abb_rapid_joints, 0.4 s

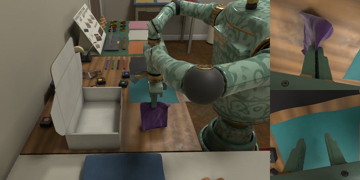R joints 99 61 -98 125 114 -99 5, 414 -257 102, 0 0 -100, -100 1 0, 36. L joints 106 32 -104 113 118 -93 108, 443 113 114, 0 0 -100, 1 -100 0, 3. Torso joints 264. Base. Camera 527 785 648, -1 -82 -57, -100 1 0
T_ROB_R: MoveAbsJ [98.8,60.9,-98.4,124.6,113.7,-98.9,5.2], vmax, fine, tool0;
T_ROB_R: g_MoveTo 35.7;
T_ROB_L: MoveAbsJ [106.5,32.4,-104.3,112.9,118.1,-93.1,108.5], vmax, fine, tool0;
T_ROB_L: g_MoveTo 2.6;
Set_torso [264.3];
Set_base [0.0,0.0,0.0];

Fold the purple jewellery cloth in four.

T_ROB_L: MoveAbsJ [108.5,32.5,-103.8,113.0,120.8,-94.2,108.4], vmax, fine, tool0;
T_ROB_L: g_MoveTo 4.4;
Set_base [-0.1,0.0,0.0];
